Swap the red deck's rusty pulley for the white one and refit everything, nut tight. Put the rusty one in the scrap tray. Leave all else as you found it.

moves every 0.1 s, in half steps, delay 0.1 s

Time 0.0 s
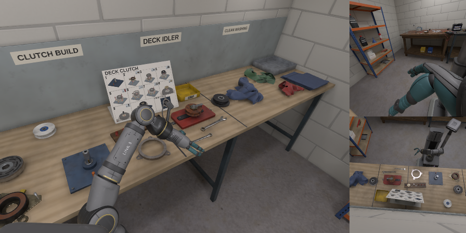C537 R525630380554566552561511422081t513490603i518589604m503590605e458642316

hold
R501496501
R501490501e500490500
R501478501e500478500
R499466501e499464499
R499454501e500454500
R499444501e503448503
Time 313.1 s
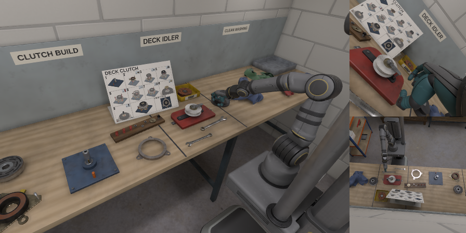C537 R569653484489598517445480581018t514519590i514560592m505537562e633578400

R490472515520502514500
R491478514518502513500
R493478515517502512500
R494474517520504512500
R491466520524502516500
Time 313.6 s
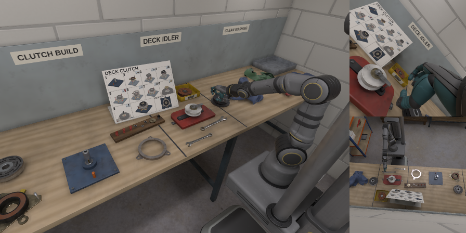C537 R566646487479592533450461577018t514519590i514560592m505537562e626576393

R488458522529504519500
R490460521528504517500
R491466517522504515500
R494478511514502509500
hold
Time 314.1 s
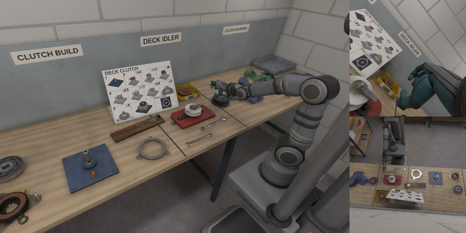C537 R563638492470581550458442569018t514519590i514560592m505537562e625576393

hold
hold
hold
hold
hold
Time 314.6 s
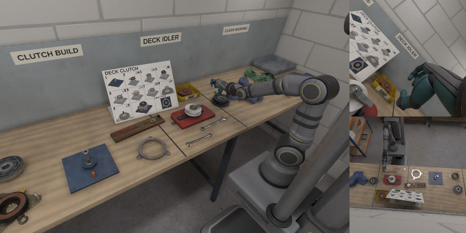C537 R563636493469579553459439567018t514519590i514560592m505537562e625576393

hold
hold
hold
hold
hold
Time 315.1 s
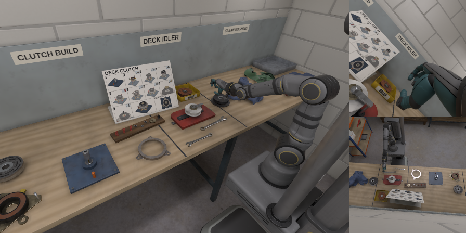C537 R563636493469579553459439568018t514519590i514560592m505537562e625576393

done
